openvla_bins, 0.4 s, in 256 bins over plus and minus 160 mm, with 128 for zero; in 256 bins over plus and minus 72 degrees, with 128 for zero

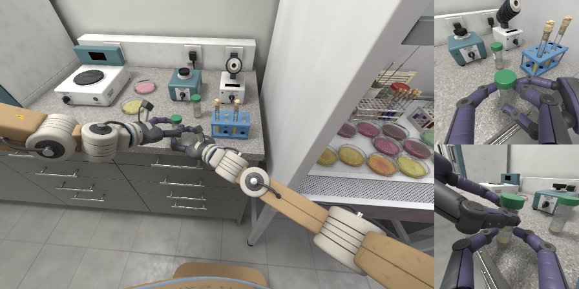R -126 -37 611, -70 -41 59, 70 -54 46, 24, tips 0 -22 145, 0 18 145. L -131 -64 585, 50 -25 83, 82 44 -37, 25, tips 0 20 146, 0 -22 146. Camera 481, 0 -65 -76

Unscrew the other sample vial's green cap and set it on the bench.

129 126 129 128 128 128 50 128 124 129 128 134 130 128 128 128 128 128 128 20 128 128 128 128 128 128
